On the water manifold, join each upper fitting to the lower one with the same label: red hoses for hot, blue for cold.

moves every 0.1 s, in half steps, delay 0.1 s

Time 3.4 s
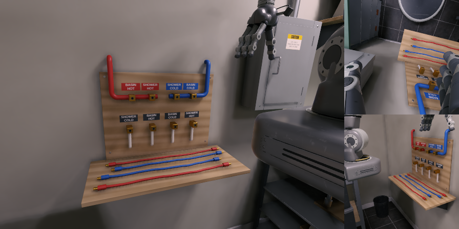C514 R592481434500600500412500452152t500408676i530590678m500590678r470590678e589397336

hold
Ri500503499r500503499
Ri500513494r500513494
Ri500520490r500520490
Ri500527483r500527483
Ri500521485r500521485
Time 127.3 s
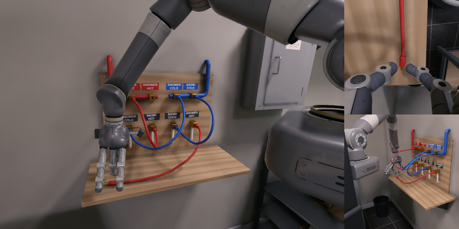C514 R451590388495600504517505402015t500479676i530624657m500518678r470625657e518446373

hold
hold
hold
R503510500
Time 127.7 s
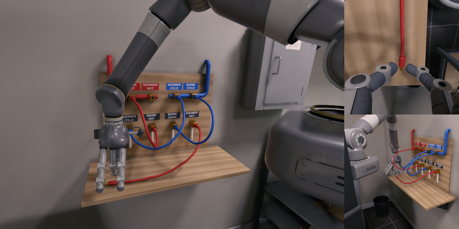C514 R451590387496600505518505402015t500479676i530624657m500518678r470625657e518446373

R504520502
R507532502500502500500
R507542502
R507544499
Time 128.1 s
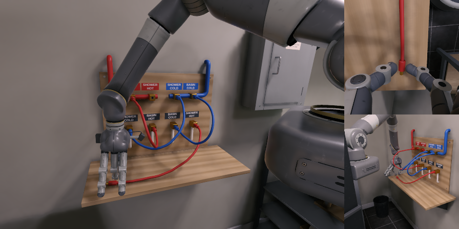C514 R452595388496600504517505402015t500479676i530624657m500518678r470625657e516448373

R503536500
R503524500
R501514502t500505500m500496500
R500510500t500506500m500495500
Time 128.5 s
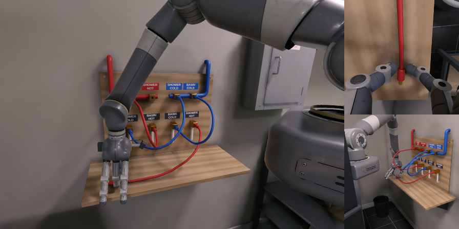C514 R453602388496600505517505402015t500480676i530624657m500518678r470625657e514453374

R500510500t500506500m500495500
R500506500t500506500m500495500
Rt500501499m500495500
Rt500513495i500497502m500483493r500497502
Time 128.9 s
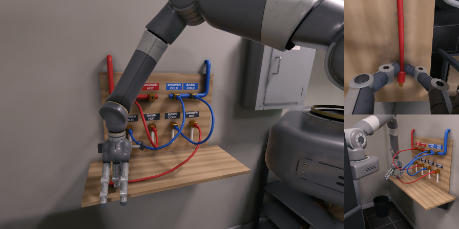C514 R453603388496600504517505402005t500485677i530624657m500514678r470625657e513455374

Rt500524488i500493506m500466482r500494505
Rt500533481i500492506m500455470r500493506
Ri500492506r500492506
Ri500492506r500492506
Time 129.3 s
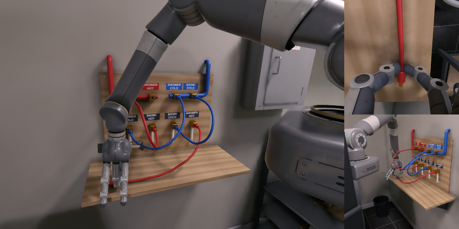C514 R453603388496600504517505402003t500486676i530617663m500513678r470618662e513455374

Ri500492505m500455471r500492506
Ri500492505r500492505
Ri500492505r500492505
Ri500492505r500492505
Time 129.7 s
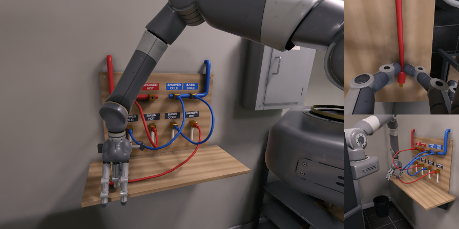C514 R453603388496600504517505402003t500486676i530607669m500513678r470608670e513455374

Ri500492505r500492505
R500500500i500492504
R500492500500502500500
R502482499500504500500t500530484i500496502m500458474
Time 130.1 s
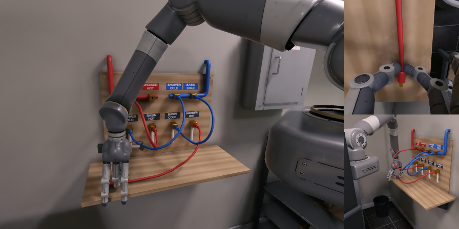C514 R453603388496600504517505402003t500486676i530598675m500513678r470600675e513455374

R502476493502506499500t500525487i500494502m500465480r500497501
R504476486503512495500t500520491i500493503m500472486r500496502
R503478479504518492500t500516493i500495502m500478490
R506482474502524490500i500499500
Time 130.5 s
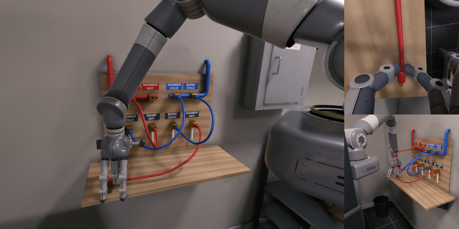C514 R453598386499600506510506401003t500486676i530591678m500513678r470596676e513451371

R510490468502530487500i500503499r500500499
R510494465504532486500t500519491m500473487r500501499
R510494463507534486500t500522489i500503499m500469483r500501499
R515492459505534488500t500525487m500465480r500499500
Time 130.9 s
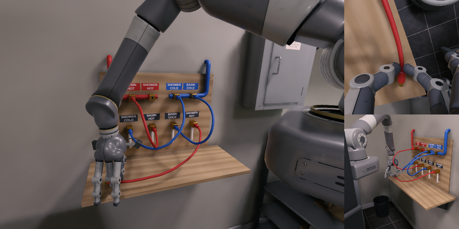C514 R456596379509599508488509401003t500486676i530593677m500513678r470596676e509449364

R524488454505534490500t500528485i500501499m500461476
R534482450506534495500t500531483m500457473
R544472447506534498500t500532482m500455471
R553462445507534502500
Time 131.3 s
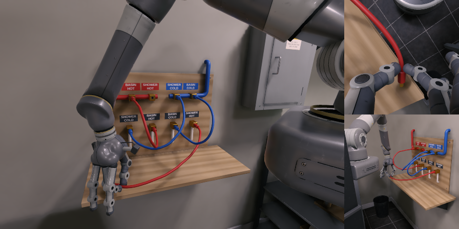C514 R462593368517598509463514408003t500486676i530594676m500513678r470594676e507445354

R558452451507532505500
R560440459502528509500
R560428472498522510500
R562420487495520512500t500529484m500459475
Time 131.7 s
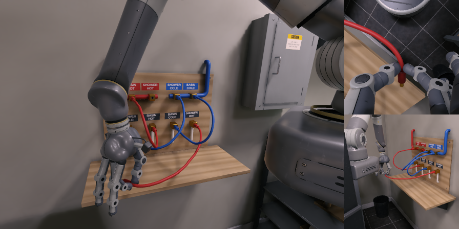C514 R474581358513599508442514420003t500486676i530594676m500513678r470594676e514430345

R558414498493516516500t500532482m500455471
R556410505491514518500
R556406507490514516500
R556406510490514516500
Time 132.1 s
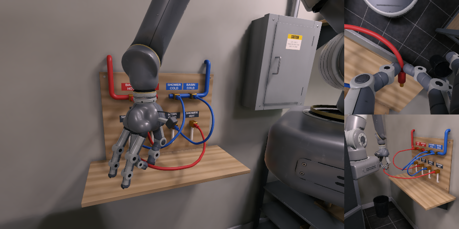C514 R487562357501600503432502427003t500486676i530594676m500513678r470594676e536412344

R551412514490514516500
R544420523490514516500
R531432539490514513500
R517446554492514512500
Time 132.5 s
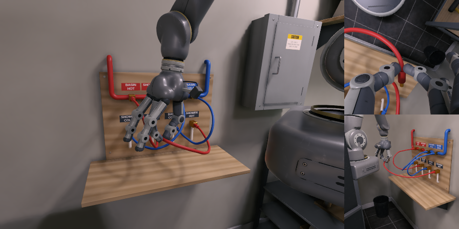C514 R497543361487599497425488435003t500486676i530594676m500513678r470594676e562400337

R501460570492516509500
R492472583494518508500
R485480594494518508500
R482484596494518508500t500530483m500458473
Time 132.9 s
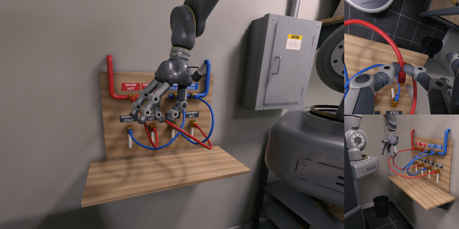C514 R497535377479598494418479446003t500486676i530594676m500513678r470594676e569399337

R481484598495518507500t500525487i500497502m500465480r500497501
R481484598495518507500t500520491i500494503m500472486r500494503
R481484595496518508500t500516493i500496502m500478490r500496502
R482484594496518508500i500500499r500499500
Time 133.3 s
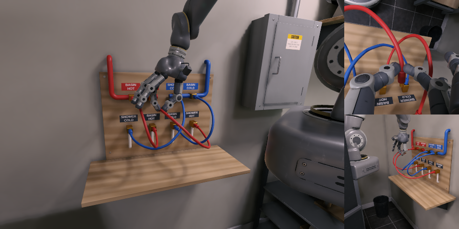C514 R493531398473596493413472459003t500486676i530591678m500513678r470591678e566402348

R483484588495516507500t500518492i500503499m500475488r500503499
R484488577497514505500t500516493m500477490e484518540
R487492561498510504500i500503499r500503499e485516529
R488494544498506504500t500519491m500473486
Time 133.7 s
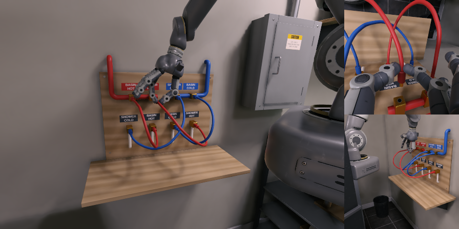C514 R489528417468594493410467470003t500486676i530593677m500513678r470593677e563406358

R492496528t500516492m500477489
R496498517501502502500
Rt500516493
hold
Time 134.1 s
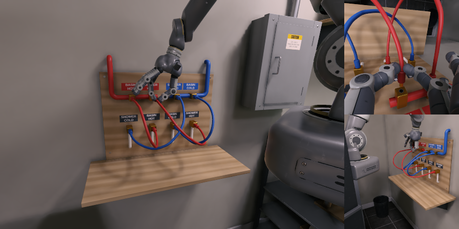C514 R488528422466594493410466472003t500486676i530594677m500513678r470594677e562408362

hold
Rr500501499
R498500501
R498498507
R496498511
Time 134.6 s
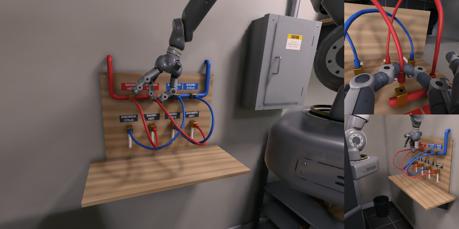C514 R487528422466594493410466472003t500486676i530594677m500513678r470594676e562408362

R496498514500502500500
R498500513
R496500511
R495502510
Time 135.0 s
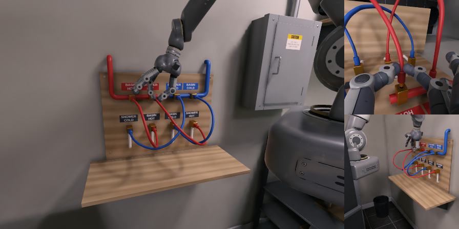C514 R487527425466594494410466473003t500486676i530594677m500513678r470594676e561409364

R494506508
R495506507
R496502508
R498498510
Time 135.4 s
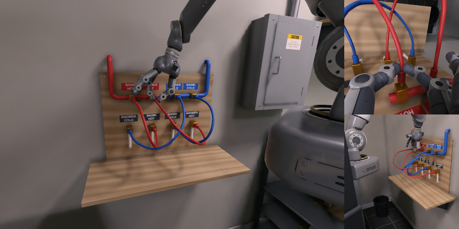C514 R486528427466594494410466473003t500486676i530594677m500513678r470594676e560411365

R499496508
R500498506t500519491m500473486
Rt500522489m500469483
Rt500525487m500464480
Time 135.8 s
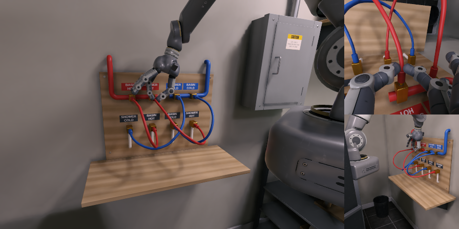C514 R485528428466594493410466473003t500486676i530594677m500513678r470594676e560411366

R500500506t500529484m500459475
R498498513t500532481m500455470
R496498520
R497498524
R496498527t500532482m500455471
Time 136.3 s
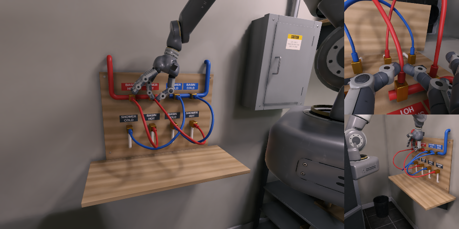C514 R485528429466594493410466473003t500486676i530594677m500513678r470595676e560412367

R496498532
R496500535
R497498531
R498498528503502500500
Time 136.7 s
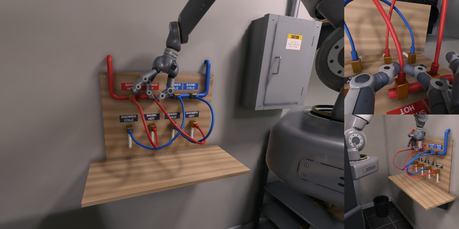C514 R485528431467594492410466473003t500486676i530594677m500513678r470595676e559413369

hold
hold
R498498520
R500498513
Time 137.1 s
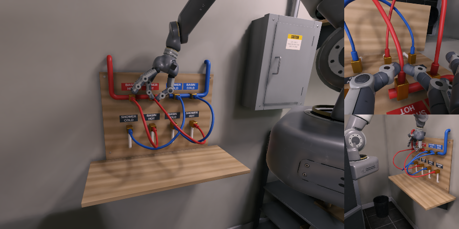C514 R485528431467594491410466473003t500486676i530594677m500513678r470595676e559414369

R501498504
R502498496
R503498495
R504498492
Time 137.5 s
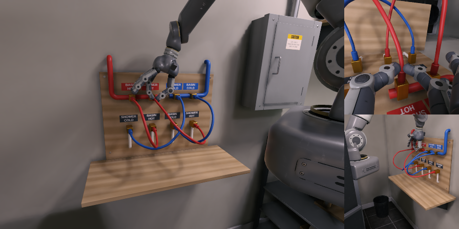C514 R485528430467594493410466473003t500486676i530594677m500513678r470595676e559412368

hold
R502500493
hold
hold
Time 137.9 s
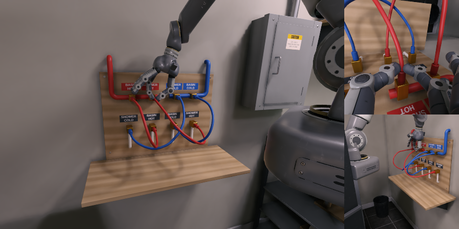C514 R485528430466594494410466473003t500486676i530594677m500513678r470595676e560412367

R500498494t500531482i500501500m500456471
Rt500523487i500508496m500466480r500508496
R502500496t500507496i500517491m500487494r500520489
Rt500495500i500522486m500503500r500524486
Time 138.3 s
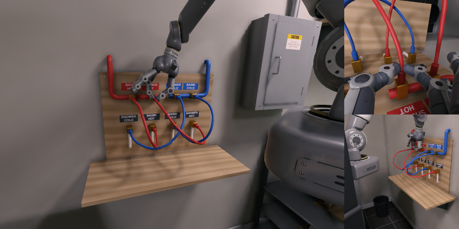C514 R485528430466594494410466473003t500486676i530599675m500513678r470599674e560412367

Rt500494500i500520486m500506501r500520487
Rt500494500i500515488r500512490
R503494497m500504500
R506488498t500499500m500501500r500504496
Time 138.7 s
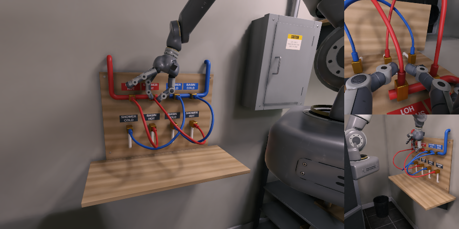C514 R485528429466594493410466473014t500480676i530622659m500518678r470621660e560412367

R512478490
R515468477t500496500i500501500m500504500
R519460458t500488500m500512500
R523456441t500483500m500516500
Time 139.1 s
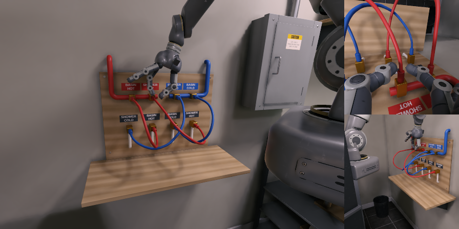C514 R488522426466594494410466473019t500478676i530625656m500520678r470621660e562409363

R525456424m500513500
R527458411r500505496
R528460406
R526462407r500503497
